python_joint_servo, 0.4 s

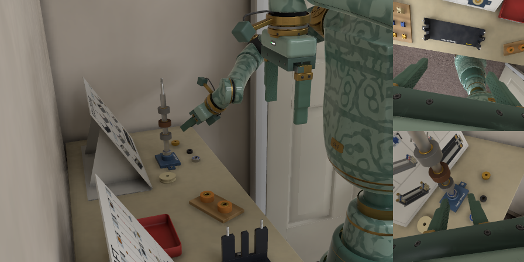R joints 45 63 -70 120 46 -112 -37, 456 -398 137, 54 -54 -65, -71 -70 0, 35. L joints 122 57 -94 108 156 -128 100, 420 278 419, 1 -1 -100, 1 -100 1, 110. Torso joints 367. Base. Camera 722 959 671, -20 -91 -37, -97 23 -4
right.servo_j([0.789, 1.093, -1.230, 2.095, 0.802, -1.949, -0.650])
right.gripper.move(0.035)
left.servo_j([2.137, 0.990, -1.640, 1.891, 2.719, -2.236, 1.739])
left.gripper.move(0.110)
torso.move(0.367)
base.move(0.000, 0.000, 0.000)

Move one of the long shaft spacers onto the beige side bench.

right.servo_j([0.937, 1.055, -1.094, 2.077, 1.072, -2.132, -0.715])
left.servo_j([2.136, 0.989, -1.640, 1.889, 2.718, -2.236, 1.738])
